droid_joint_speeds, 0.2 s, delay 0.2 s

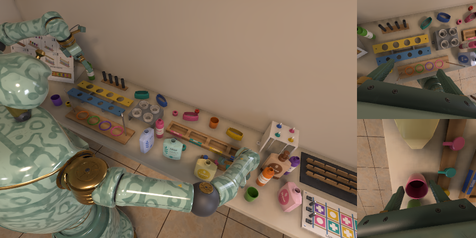R joints 92 68 -106 61 -106 85 -145, 473 -587 44, 0 -1 -100, 92 39 0, 65. L joints 126 61 -92 116 -114 111 4, 446 260 332, 29 -9 -95, -29 -96 0, 110. Torso joints 341. Base. Camera -31 -543 902, 59 32 -74, 55 -83 8

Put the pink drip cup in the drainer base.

[0.06, 0.02, -0.01, 0.03, -0.04, 0.06, -0.01, 0.57, 0.00, 0.02, -0.01, -0.03, -0.01, 0.00, -0.05, 0.00, 0.000, 0.000, 0.000, 0.00]
